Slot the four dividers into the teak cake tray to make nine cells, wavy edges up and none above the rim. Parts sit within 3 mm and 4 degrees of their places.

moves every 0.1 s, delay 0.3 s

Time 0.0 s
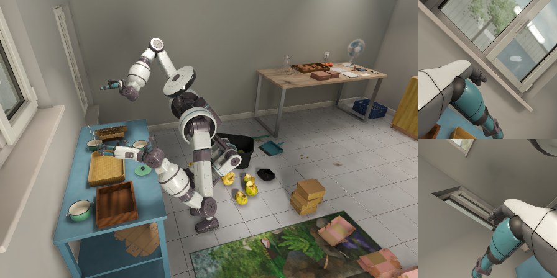C532 R308662702400501505505501600119t521486652i530630654m506630655e396605755 L370686536429510570570524567119t521514652i530370654m506370654e493783516

hold
R500498500 L500498500e502496498
R501492500e502492499 L501492500e507488495
R501484500e504484498 L501484500e510479493
R502477500e505477498 L501477500e509472492
R501473500e507474498 L501473500e507469491
R501471501500500500500e508474499 L500471500500500500500e505468490
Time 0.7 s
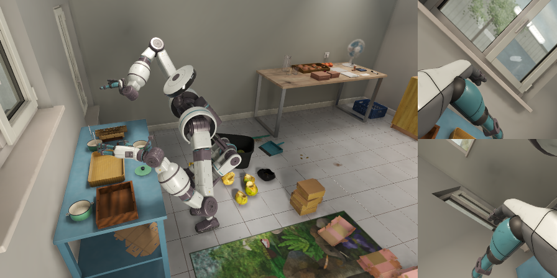C532 R308661702400501505505500600119t521486652i530630654m506630655e397604755 L370685536429510570570524567119t521514652i530370654m506370654e494782515

R500474500e506476499 L500474500e504471493
R500477500e504477499 L500477500e504475496
R499479500e503478498 L500479500e504477498
R500478500e503477498 L500478500e503476498
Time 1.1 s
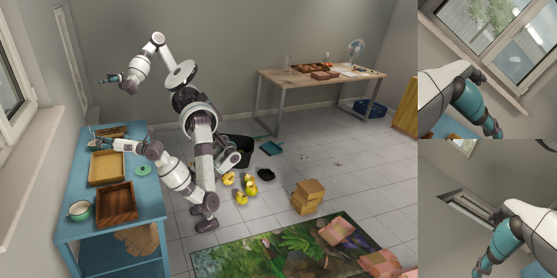C532 R309648702400501505505500600119t521486652i530630654m506630655e400594755 L371673536429510570570525567119t521514652i530370654m506370654e497769511

R500477500e503477498 L500477500e503475498
R500476500e503476498 L500477500e503475498
R500478500e502476497 L500478500e504475498
R500478500e502476497 L500478500e504475498
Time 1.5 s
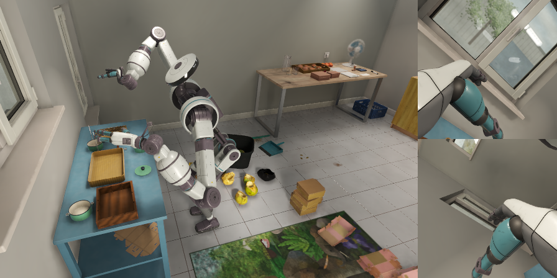C532 R309639702400501505505500600119t521486652i530630654m506630655e401585754 L371663536429510570570525567119t521514652i530370654m506370654e498759509

R499479500e502476497 L499479500e505475499
R499483500e498477496 L499483500e507477502
R499491500e496483495 L499491499e508483503
R499499499e497492496 L499498499e507491501
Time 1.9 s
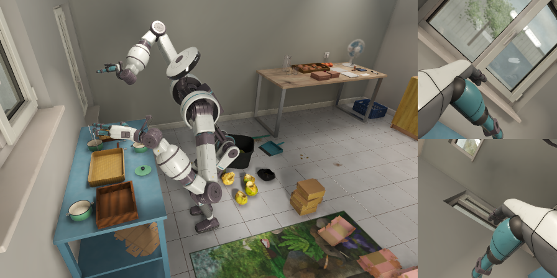C532 R309630702400501505505500600119t521486652i530630654m506630655e402575753 L371654536429510570570525567119t521514652i530370654m506370654e499748508

hold
hold
hold
hold
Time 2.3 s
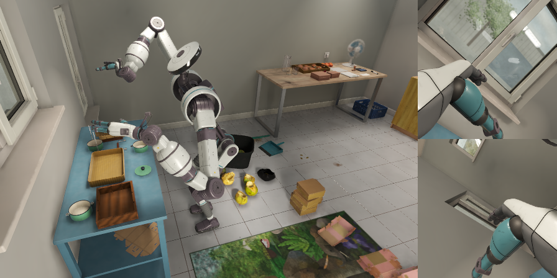C532 R308627702400501505505500600119t521486652i530630654m506630655e401568751 L370651536429510570570524567119t521514652i530370654m506370654e502741509

hold
L500500500 B500502501
B500507503
B500515505
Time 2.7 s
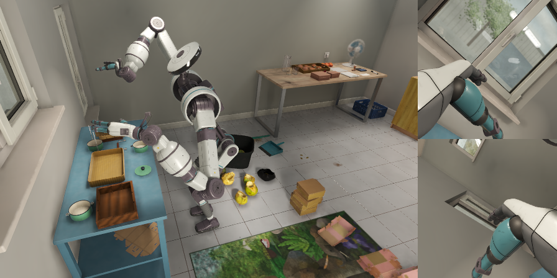C532 R309627702400501505505500600119t521486652i530630654m506630655e401568751 L370651536429510570570525567119t521514652i530370654m506370654e502741509

B500522507
R501498496 B500528509
B500532511
B499535512
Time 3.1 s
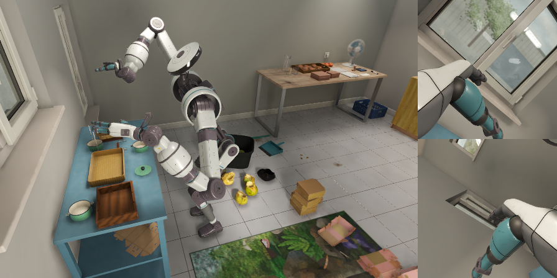C532 R309627698400501504504501600119t521486652i530630654m506630655e402568748 L372651532429510569569525568119t521514652i530370654m506370654e504741506

B499536513
B499536513
B500535512
B500532511
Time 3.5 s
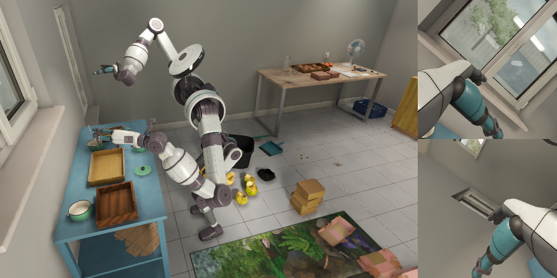C532 R312627679400501501501500600119t521486652i530630654m506630655e403568734 L380651515426510567567525570119t521514652i530370654m506370654e512741495

B500527510
B500522508
B500516505
B500509503
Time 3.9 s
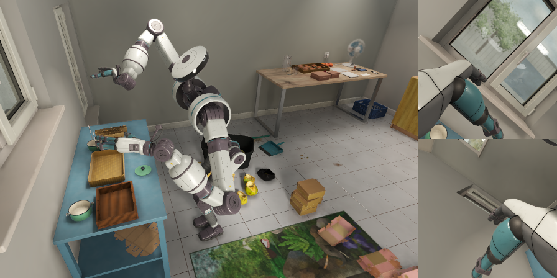C532 R315627659400501498498500600119t521486652i530630654m506630655e404568717 L390651498424510565565525572119t521514652i530370654m506370654e522741482

hold
hold
hold
hold
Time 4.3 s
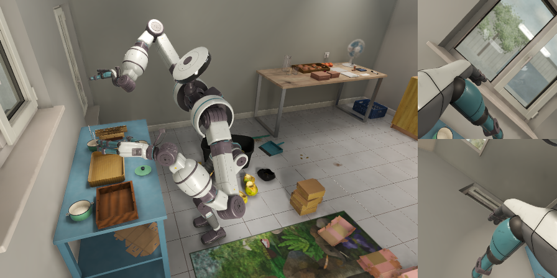C532 R317627651400501496496500600119t521486652i530630654m506630655e405568709 L394651491423509563564525573119t521514652i530370654m506370654e527741476

hold
hold
R500500500t500503501i500497501m500497500e497505505
R499500502498500499500t500506501i500493501m500493500e496509510
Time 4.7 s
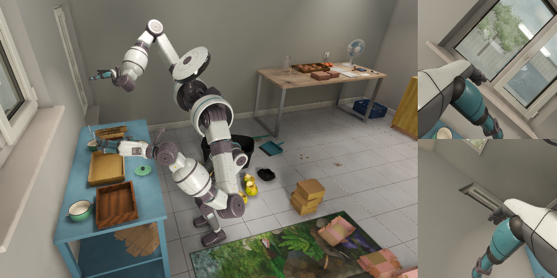C532 R317627652400501496496501600119t521486652i530630654m506630655e405568709 L393651492423510563564525573119t521514652i530370654m506370654e527741476

R498500504495500498500t500509501i500490501m500490500e498510515
R498499505492500496500t500510500i500490500m500489500e502509517
R499499506487501494500t500511500i500491500m500489500e505512523
R498499508482502491500t500511500i500491500m500490500
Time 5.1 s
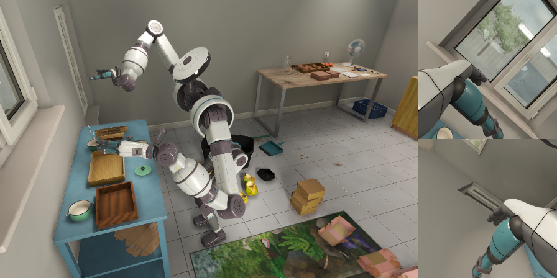C532 R317627652400502497497502600113t522491653i530623655m506625654e404570711 L393651491423510563564525573119t521514652i530370654m506370654e527741476

R497499511478503489500t500511500i500490500m500490500
R495500514474504488500t500511500i500490500m500490500
R495506515472506487500t500511500i500490500m500489500
R494510515471507486500t500511500i500490500m500489500
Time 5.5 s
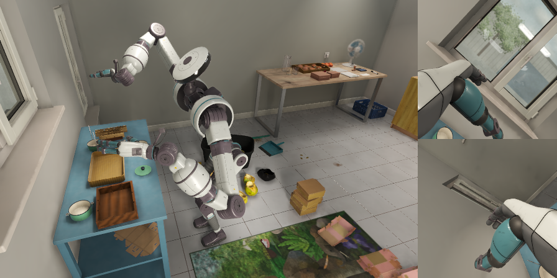C532 R316627655401510497500522597086t522505653i530611655m506611654e406575720 L393651491423510563564525573119t521514652i530370654m506370654e527741476

R494516515472508486500t500510500i500489500m500489500
R494520515472509486500t500509500i500489500m500489500
R494524515472511486500t500509500i500489500m500489500
R494526515473513487500t500509500i500489500m500489500
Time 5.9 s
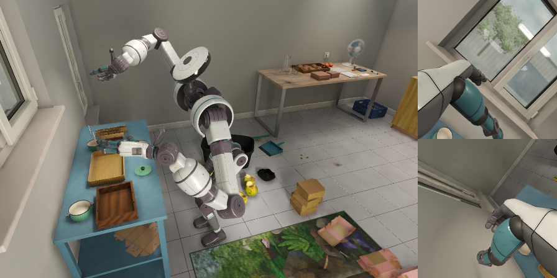C532 R314630660404527498515557581059t522519653i530598655m506597655e407585733 L393651491423510563564525573119t521514652i530370654m506370654e527741476

R494528515474514487500t500509500i500489500m500489500
R494528514474515487500t500510500i500493500m500490500
R494528514474516487500t500510500i500493500m500495500e495533517
R494528515475517487500t500502499i500495499m500499499e495534516
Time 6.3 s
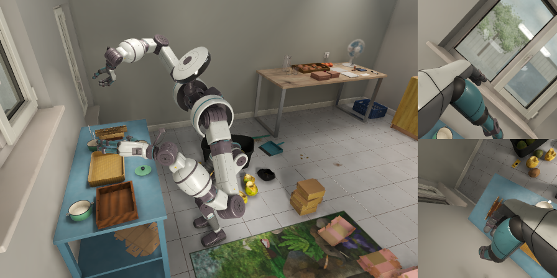C532 R312641666410544500538578550033t522530653i530583655m506583655e406597742 L393651491423510563564525573119t521514652i530370654m506370654e527741476

R493529516476519487500t501512496i500488496m500494498
R493529516477520487500t500501500i500499500m500498500
R494529515478521487500t500501500i500499500m500501500
R494529514479522488500t501509497i500494498m500498499
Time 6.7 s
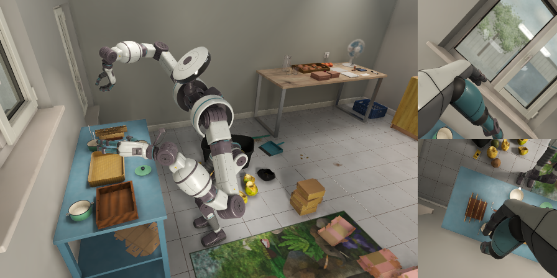C532 R310652671419558501558581514017t522539653i530575655m506576654e404610749 L393651491423510563564525573119t521514652i530370654m506370654e527741476

R493528514481523488500t500499501i500502501m500500501
R493529515482523488500t500500501i500501500m500500501
R493529515482524489500t500506499i500497499m500498499
R494529515483526489500t499498501i500503501m500501500
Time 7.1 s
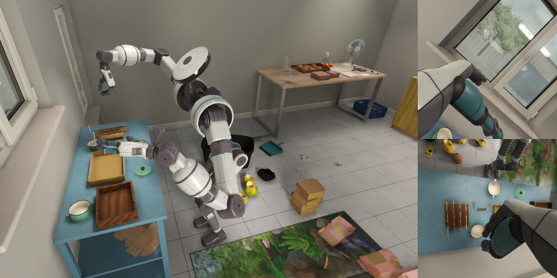C532 R308664677431572503568567471008t522544651i530570653m506574654e404622754 L393651491423510563564525573119t521514652i530370654m506370654e527741476

R494528515485526489500
R494527514487525490500
R494525512489523491500
R495521510491520493500
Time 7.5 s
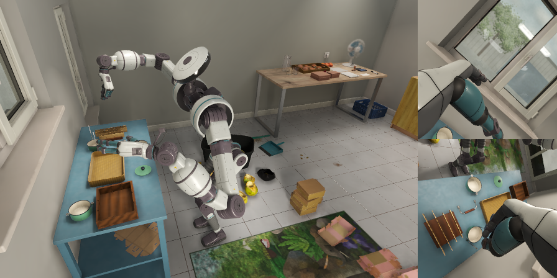C532 R306677684447585505559540430006t522546652i530571654m506573654e405632758 L393651491423510563564525573119t521514652i530370654m506370654e527741476

R497515508494515495500
R498511506496510497500
R499506503498506498500
R499503501499503499500
